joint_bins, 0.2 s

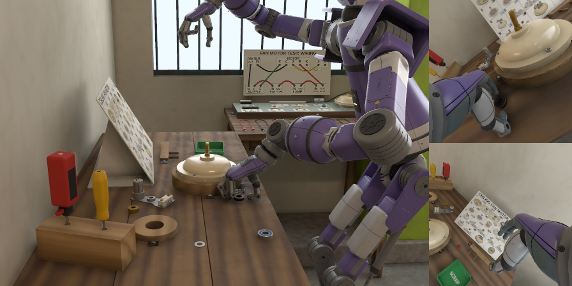R joints 119 59 -66 105 -99 85 -150, 522 -232 393, 0 0 -100, 97 26 0, 62, tips 15 8 125, 24 86 126, 6 85 125, -10 40 66. L joints 49 55 -64 121 9 -66 71, 421 184 -2, 3 0 -100, -100 0 -3, 26, tips 16 -17 106, 16 -74 108, 6 -43 72, -10 -40 63. Torso joints 458. Base. Camera 575 1310 509, -7 -95 -29, -100 7 1

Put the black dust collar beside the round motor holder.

128 128 128 128 128 128 128 165 128 128 128 128 128 128 128 128 128 128 128 128 135 133 134 143 141 115 124 68 127 125 128 128 128 128 128 128 128 128 128 128 128 128 128 128
